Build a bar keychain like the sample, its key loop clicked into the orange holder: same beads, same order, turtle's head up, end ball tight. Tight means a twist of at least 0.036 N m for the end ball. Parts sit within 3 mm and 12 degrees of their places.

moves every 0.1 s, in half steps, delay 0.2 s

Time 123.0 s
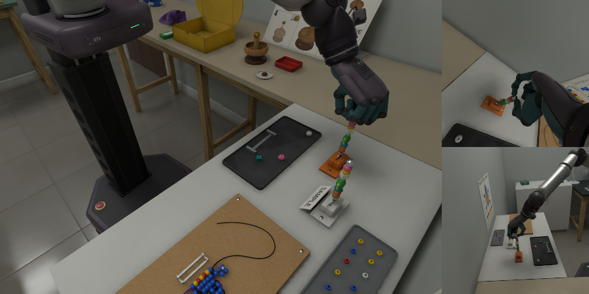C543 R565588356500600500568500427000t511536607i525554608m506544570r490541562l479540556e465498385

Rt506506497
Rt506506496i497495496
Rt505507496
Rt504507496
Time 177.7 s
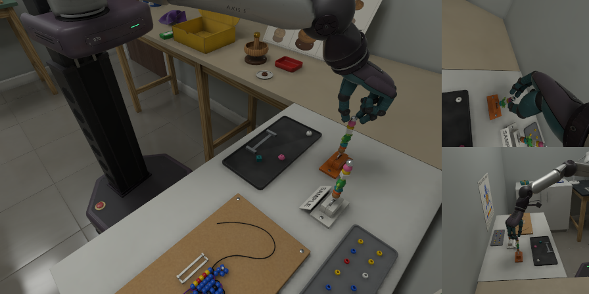C543 R565585357500600500600500505017t515531624i524563626m506563625r490540566l479539559e452516368

Rt500504500i500494500m500495500
Rt500499500i500493500m500495500
Rt500505498i499497498m500498498
Rt501513496i498496497m499495497r500500497l500500498
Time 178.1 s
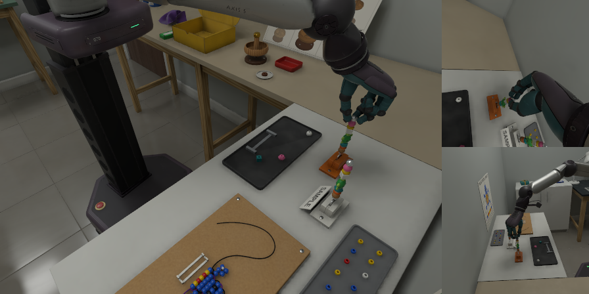C543 R565585357500600500600500505007t515535625i524555626m506558626r490540566l479539559e452516368

Rt502520492i498494496m499493495
R496498499500506500500t502515495i499495498m500494497r500500497l501500497
R498498500500514500500t501511496i499496498r500500497
R500496500500526500500l501501498
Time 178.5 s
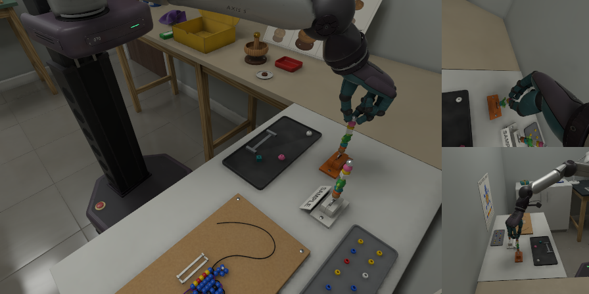C543 R565585357500600500600500505003t515537624i524553625m506557625r490540563l479539557e452516368

R500498500500536500500r500500497l500500498e504462513
R498496502500544500500i499496499l500500498
R498498502500550500500r500501497l500500498
R498498502500552500500
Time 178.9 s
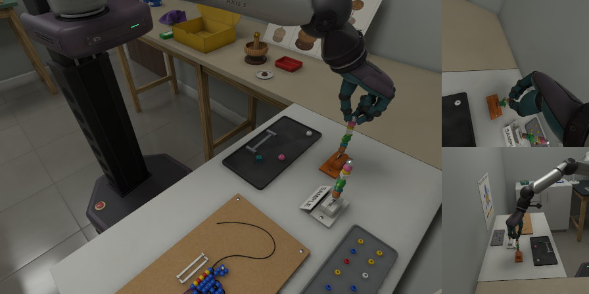C543 R565585357500600500600500491004t515536624i524553624m507557625r490540560l479540555e453510370

R498498502500552500500m499493497r500501498l500501498e527448540
R498498500500552500500
R498498500498552500500t503511497i499498499r499501498
R498498500498552500500
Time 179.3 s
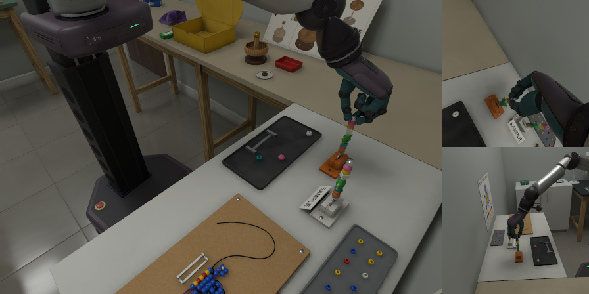C543 R565585357500600500595501468003t513537624i524552625m507558625r490541558l479540553e455503374

R498496500498552500500t505511497r500501499l500501499
R498498500500552500500
R498496500500552498500e532490543
R496496499498552498500m499491496r499501500
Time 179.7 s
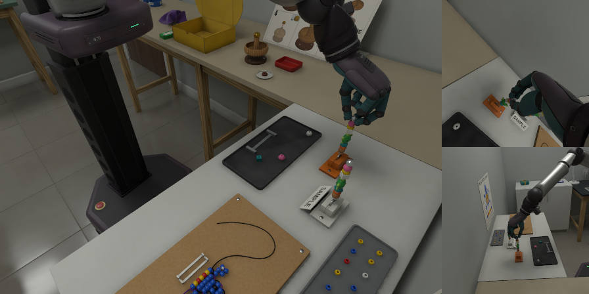C543 R565585357500600500582500443003t514537624i523552624m506558625r490542556l478541552e461497381

R496496497498552500500t500509497
R496496499498552500500t500510496m500490495
R496496499500552500500t500509497
R496496499500550500500t500510497i500499500m500489495
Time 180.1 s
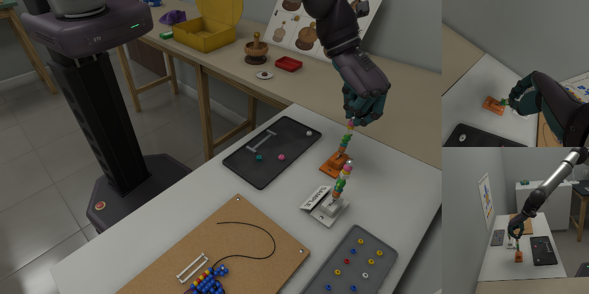C543 R566585357500600500560500420002t516538624i523551624m505559626r490543556l478542551e467495390

R496496499500550500500
R496498499500546500500t501512496m499488494
R496498499500538502500t502514495m499487494
R496498499500528502500m499486494
